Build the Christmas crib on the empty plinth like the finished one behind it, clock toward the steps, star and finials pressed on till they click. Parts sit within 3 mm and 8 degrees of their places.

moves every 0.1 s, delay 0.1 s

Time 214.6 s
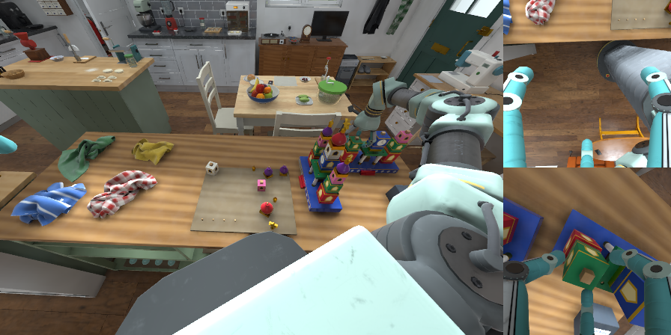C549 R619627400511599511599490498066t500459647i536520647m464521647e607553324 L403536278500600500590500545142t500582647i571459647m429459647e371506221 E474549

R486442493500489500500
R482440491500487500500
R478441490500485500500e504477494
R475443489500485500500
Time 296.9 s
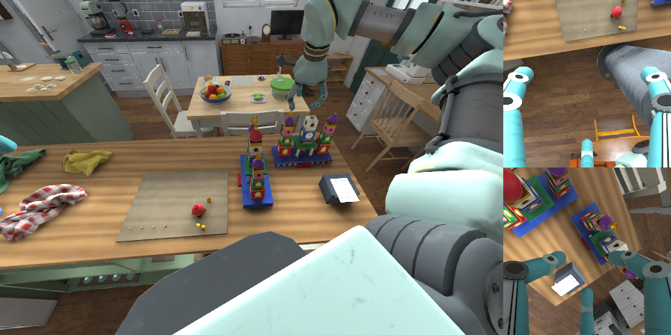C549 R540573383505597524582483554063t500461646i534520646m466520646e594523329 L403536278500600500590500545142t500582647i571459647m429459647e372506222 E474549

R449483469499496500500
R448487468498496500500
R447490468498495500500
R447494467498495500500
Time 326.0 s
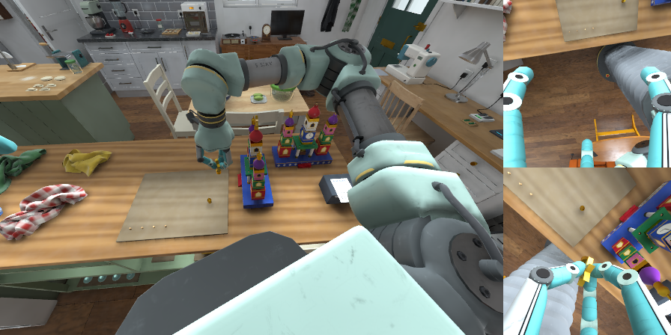C549 R476591331494600501595506531002t500490645i505507645m496507644e548535346 L403536278500600500590500545142t500582647i571459647m429459647e372506221 E474549

R527457521500521499500
R528458522500521499500
R529461524501521499500
R531464526501521499500
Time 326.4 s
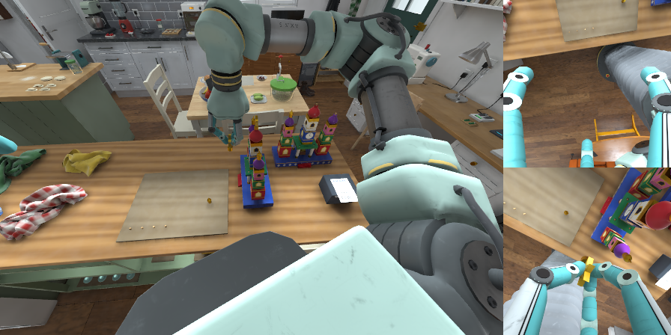C549 R485575339495600502600505504002t500490645i505507645m496507644e558525343 L403536278500600500590500545142t500582647i571459647m429459647e372506221 E474549

R534468528501521499500
R536473530500521500500
R538481532500521500500
R540488533500521499500
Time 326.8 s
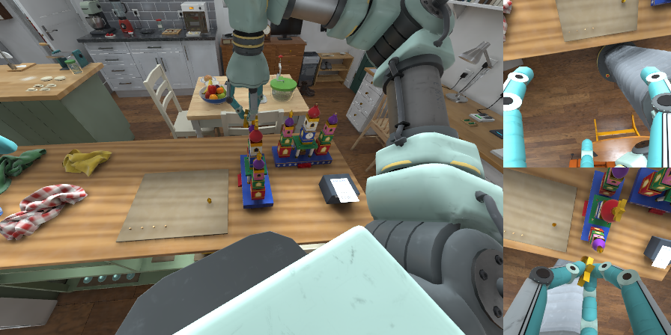C549 R497563350497600504597504476002t500490645i505507645m496507644e568519339 L403536278500600500590500545142t500582647i571459647m429459647e372506221 E474549

R541495534501521499500
R541499534501521499500
R541503535501521499500
R541504534500522499500
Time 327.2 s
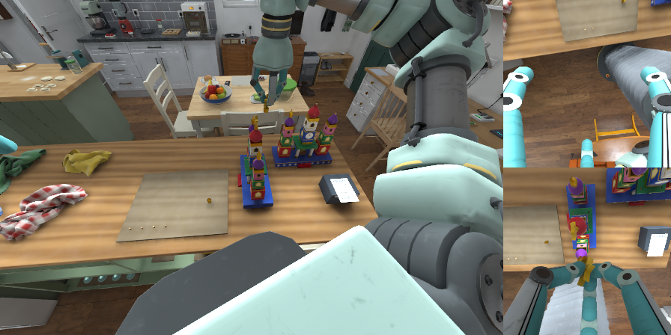C549 R512561363498600505587504451002t500490645i505507645m496507644e577519336 L403536278500600500590500545142t500582647i571459647m429459647e372506221 E474549

R541506534500521499500
R541508534500521499500
R540510534500521499500
R540511533501521499500
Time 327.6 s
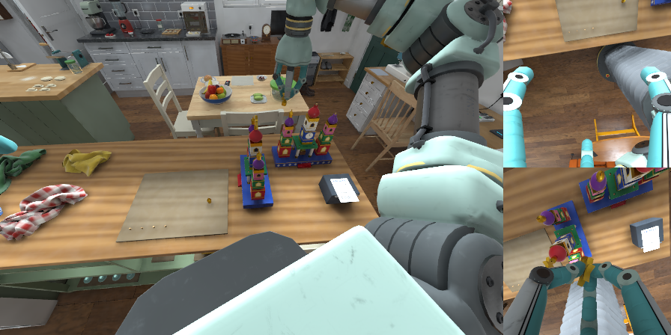C549 R527563377500600504571503429002t500490645i505507645m496507644e583521334 L403536278500600500590500545142t500582647i571459647m429459647e372506221 E474549

R539512533501521499500
R539512533501521499500
R539512533500521499500
R539512533500521499500
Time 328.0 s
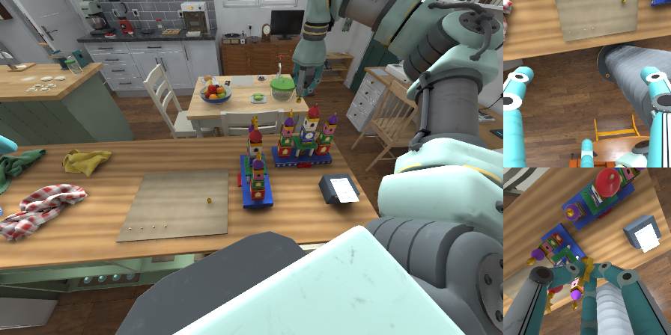C549 R542568390502600504548502413002t500490645i505507645m496507644e585524335 L403536278500600500590500545142t500582647i571459647m429459647e372506221 E474549

R538513532500521499500
R537514531500521499500
R532513527501520499500
R527512522501517499500
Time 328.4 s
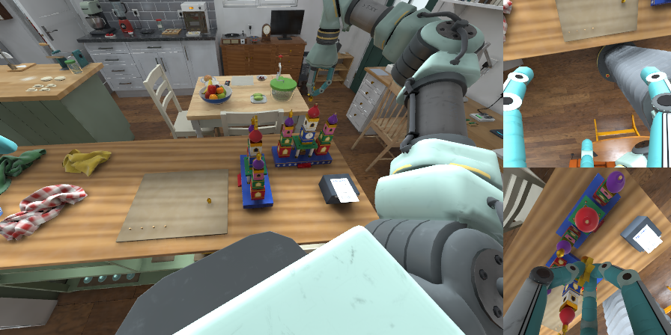C549 R554573401504600502526501403002t500490645i505507645m496507644e581527337 L403536278500600500590500545142t500582647i571459647m429459647e372506221 E474549

R520511515501511499500
R514509510
R507506504
hold
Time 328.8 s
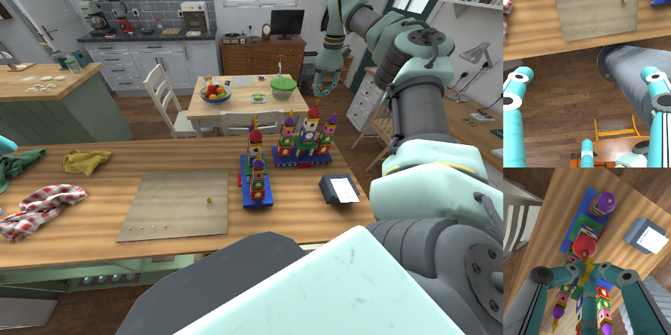C549 R564578410505600502507501400002t500490645i505507645m496507644e575531340 L403536278500600500590500545142t500582647i571459647m429459647e372506221 E474549

hold
hold
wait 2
R499498497
R498498496
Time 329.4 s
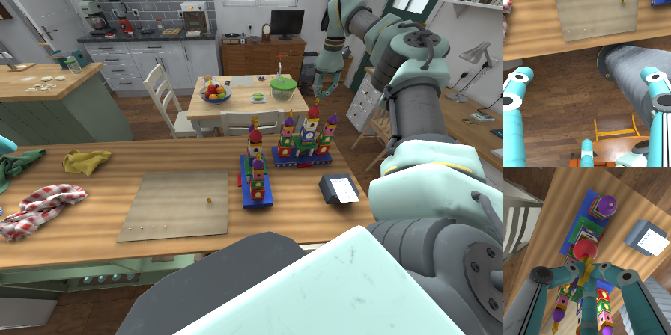C549 R565579411505600502507502400002t500490645i505507645m496507644e575531341 L403536278500600500590500545142t500582647i571459647m429459647e372506221 E474549

hold
hold
hold
R499501498498500500500
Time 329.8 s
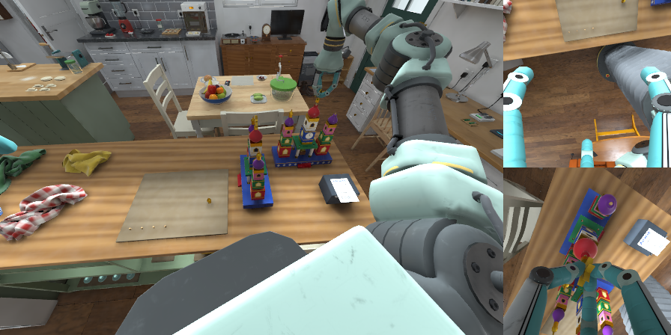C549 R565579411505600502507502400002t500490645i505507645m496507644e576531340 L403536278500600500590500545142t500582647i571459647m429459647e372506221 E474549

R499503498497500500500
R499505498
R499504498
R499504497
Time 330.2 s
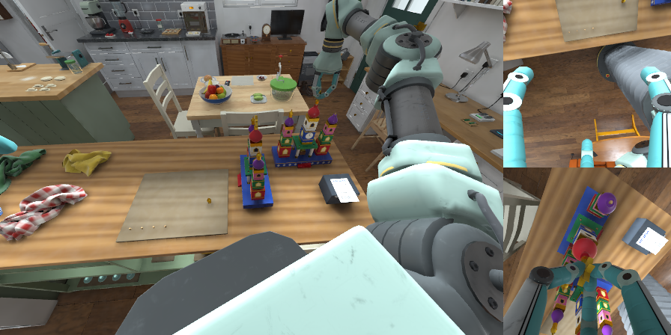C549 R565581411505600499507499400002t500490645i505507645m496507644e573532341 L403536278500600500590500545142t500582647i571459647m429459647e372506221 E474549

R500504497
R500504497
R500503497
hold
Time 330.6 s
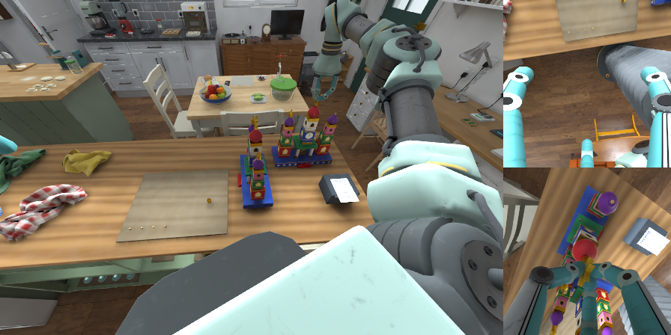C549 R564583411505600499507499400002t500490645i505507645m496507644e573533342 L403536278500600500590500545142t500582647i571459647m429459647e372506221 E474549

hold
R500501498
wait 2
R500503498
R500506498
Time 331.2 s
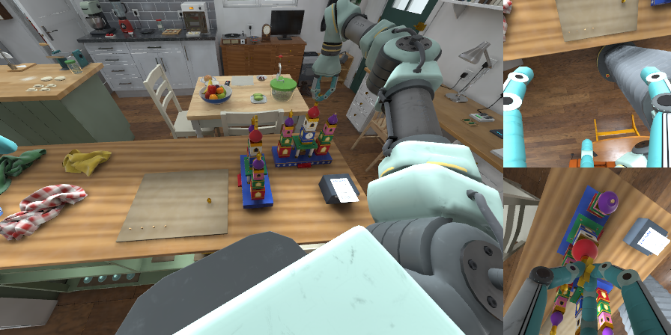C549 R564583411505600499507499400002t500490645i505507645m496507644e574533342 L403536278500600500590500545142t500582647i571459647m429459647e372506221 E474549

R501509498t500538468
R501510498
R501512498
R502513499
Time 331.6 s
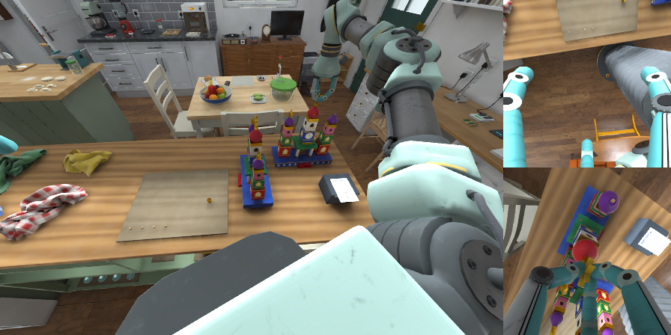C549 R564583411505600500507500400002t500490645i505507645m496507644e574534342 L403536278500600500590500545142t500582647i571459647m429459647e372506222 E474549

Rm537473451
hold
R502509500
R502505500
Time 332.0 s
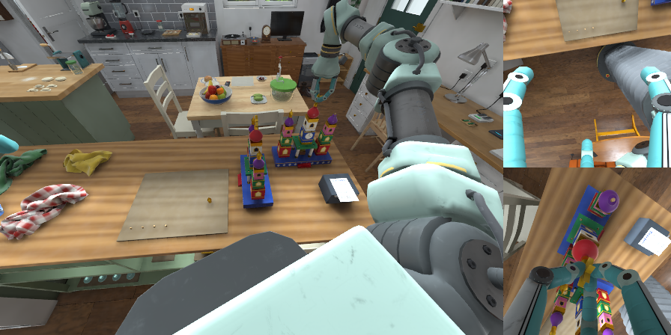C549 R564583412505600501507500400001t500490645i505507645m496507644e574534343 L403536278500600500590500545142t500582647i571459647m429459647e372506223 E474549

R502502500
R502499499
R501496498
R501495497
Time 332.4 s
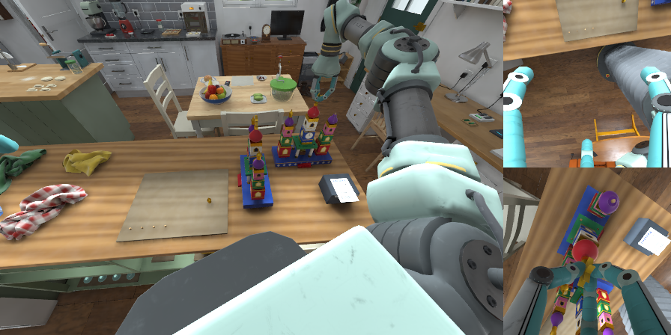C549 R564583411505600499507499400002t500490645i505507645m496507644e573533342 L403536278500600500590500545142t500582647i571459647m429459647e372506222 E474549

R500494497
R500495496
hold
hold
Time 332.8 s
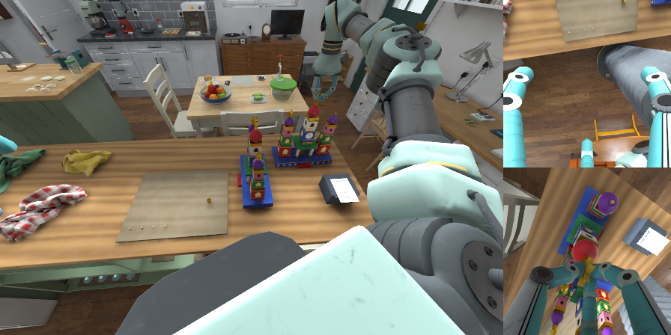C549 R564582411505600499507499400002t500490645i505507645m496507644e573532341 L403536278500600500590500545142t500582647i571459647m429459647e372506221 E474549

hold
hold
hold
hold
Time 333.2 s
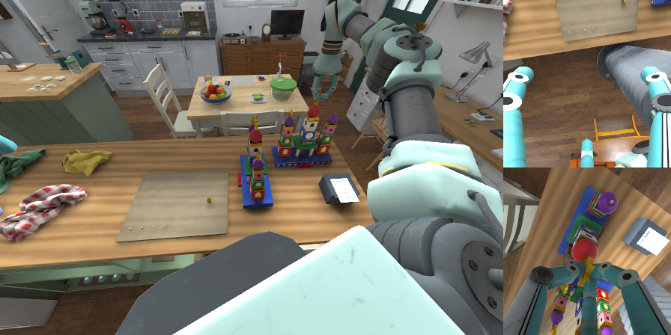C549 R564582411505600499507499400002t500490645i505507645m496507644e573532341 L403536278500600500590500545142t500582647i571459647m429459647e372506221 E474549

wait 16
R500500498
R501501498
R501502498
R500501498
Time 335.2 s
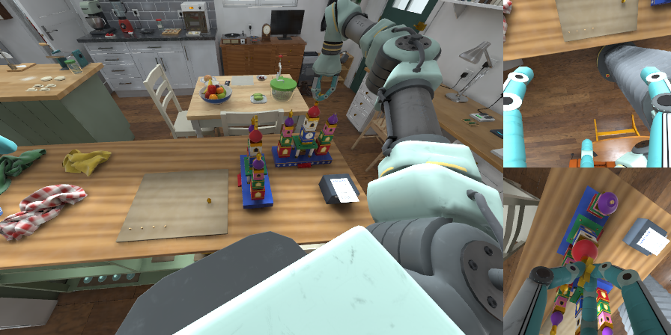C549 R565582411505600499507499400002t500490645i505507645m496507644e573533342 L403536278500600500590500545142t500582647i571459647m429459647e372506221 E474549

hold
R500499497
hold
hold
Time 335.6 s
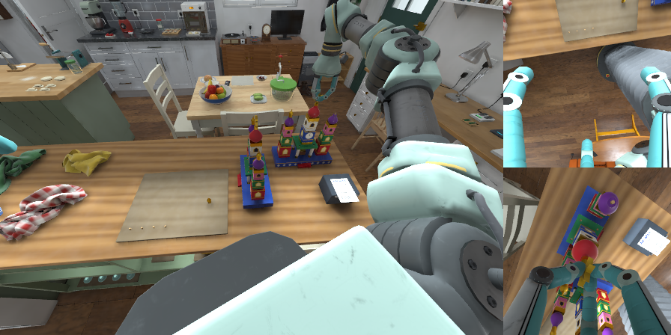C549 R565583411505600499507499400002t500490645i505507645m496507644e573533342 L403536278500600500590500545142t500582647i571459647m429459647e372506221 E474549

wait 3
R500500498
hold
hold
R501500497t500531478i467478465m532478466
Rt500511494i486491491m513491491
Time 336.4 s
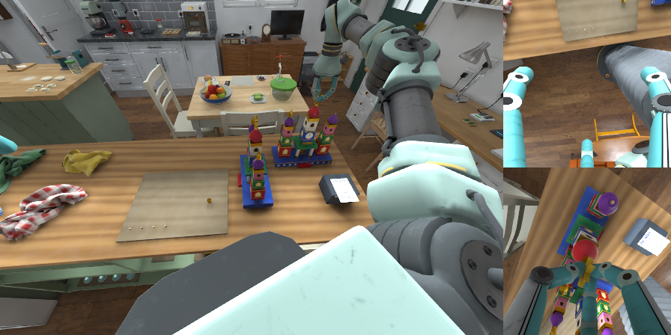C549 R565583411505600499507499400002t500490645i505507645m496507644e573533342 L403536278500600500590500545142t500582647i571459647m429459647e372506221 E474549

Rt500499500i501500500m499500500
Rt500498500i501501500m499501500
Rt500497500i502501500m498501500
Rt500497499i503501499m497501499
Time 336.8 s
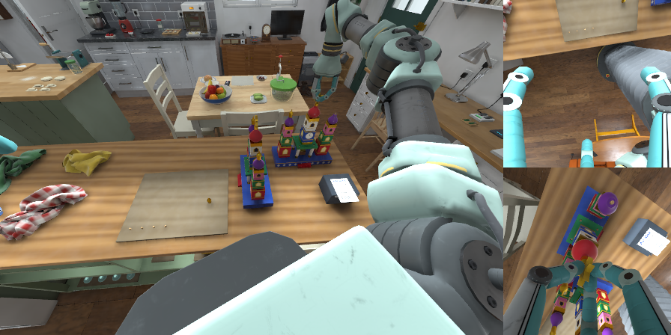C549 R565583411505600499507499400006t500487646i507508646m494508645e574533342 L403536278500600500590500545142t500582647i571459647m429459647e372506221 E474549

Rt500487500i512505500m487505501
Rt500486501i513505501m486504502
Rt500491501m487504502
Ri506502501m493501501
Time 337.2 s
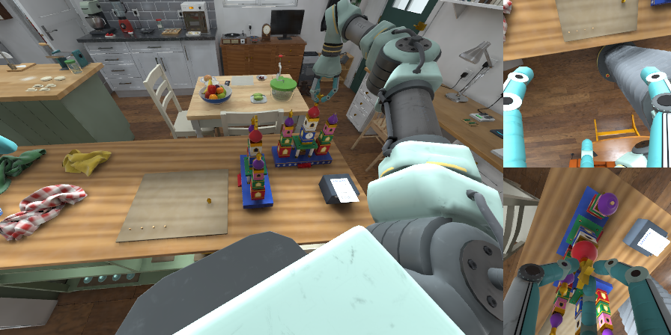C549 R565583411505600499507499400019t500480645i513510645m488511645e574533341 L403536278500600500590500545142t500582647i571459647m429459647e372506221 E474549

hold
Ri502500500
R499497498m499500500
R499488498
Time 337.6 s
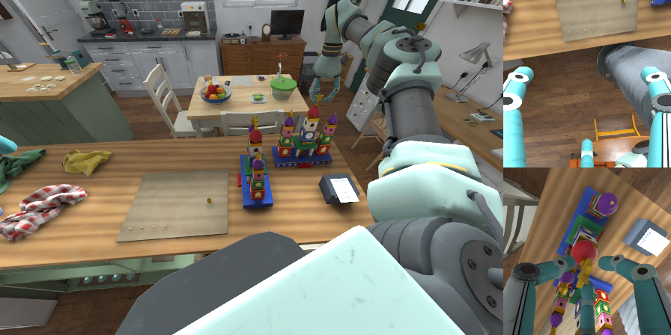C549 R565583411505600499507499400035t500474646i522513646m478513646e574533342 L403536278500600500590500545142t500582647i571459647m429459647e372506221 E474549

R499477497
R497467492
R493465485
R490472478
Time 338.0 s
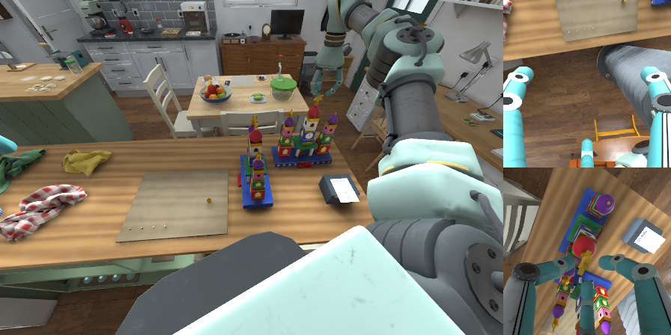C549 R564575410505600499507499400036t500474646i522513646m478513646e572530341 L403536278500600500590500545142t500582647i571459647m429459647e372506221 E474549

R489483475
R492492481
hold
hold
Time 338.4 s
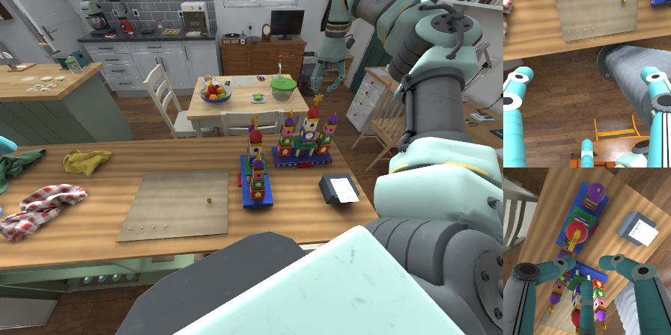C549 R561569403505600500507499400036t500474646i522513646m478513646e579525337 L403536278500600500590500545142t500582647i571459647m429459647e372506221 E474549

hold
R499499498
hold
hold
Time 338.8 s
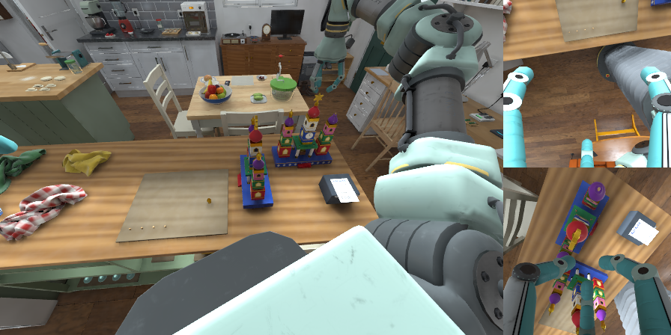C549 R561569403505600499507499400036t500474646i522513646m478513646e579525337 L403536278500600500590500545142t500582647i571459647m429459647e372506221 E474549

hold
hold
hold
Re493497502
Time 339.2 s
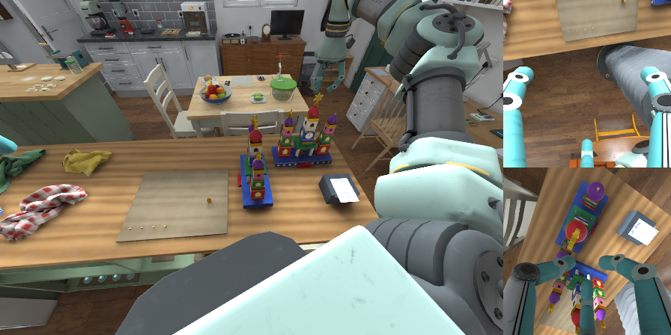C549 R561569403505600499507499400036t500474646i522513646m478513646e579525337 L403536278500600500590500545142t500582647i571459647m429459647e372506221 E474549

Re492492501
Re491488500
Re491487499
Re490487499
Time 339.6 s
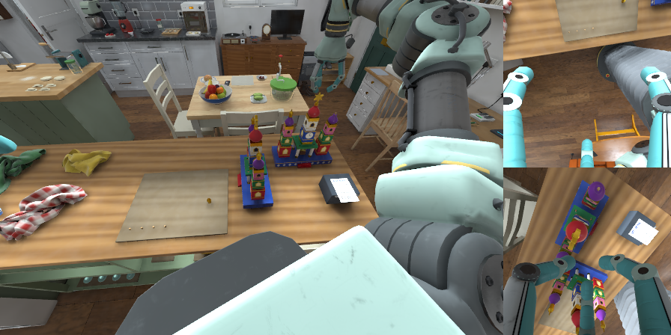C549 R561569403505600499507499400036t500474646i522513646m478513646e579522336 L403536278500600500590500545142t500582647i571459647m429459647e372506221 E474549

Re490488499
Re489488500
Re488488500
hold
